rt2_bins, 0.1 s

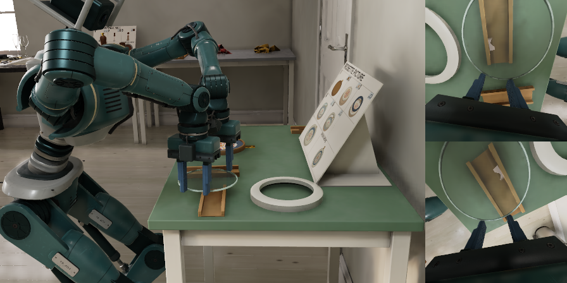R 368 -262 58, -2 -3 -100, 96 -29 -1, 46. L 412 -113 57, 1 3 -100, -96 28 0, 46. Base. Camera 509 -1225 468, -10 95 -29, 100 9 -4

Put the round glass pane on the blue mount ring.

0 128 128 128 128 128 128 149 128 128 128 128 128 128 148 128 128 128
